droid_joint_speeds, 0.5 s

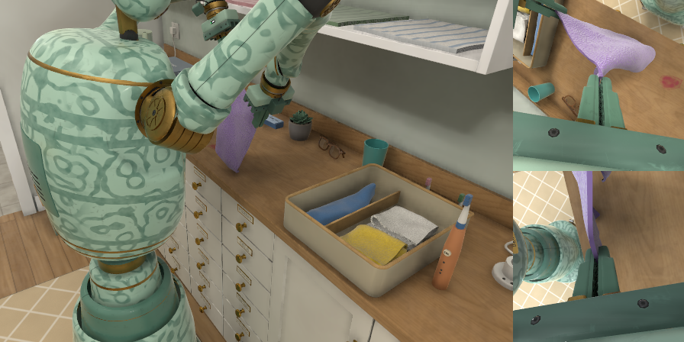R joints 161 30 -146 133 -39 31 -52, 372 -87 204, 4 48 -88, 100 -4 2, 3. L joints 130 48 -90 116 152 -87 108, 400 96 320, 0 -48 -87, -21 86 -48, 2. Torso joints 278. Base. Camera -200 -855 600, 52 70 -49, 81 -58 3

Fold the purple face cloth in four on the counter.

[0.08, 0.00, 0.09, -0.11, -0.19, 0.43, 0.02, 0.97, 0.15, -0.04, -0.21, 0.04, 0.00, 0.06, 0.60, 0.97, 0.000, 0.000, 0.000, 0.000]
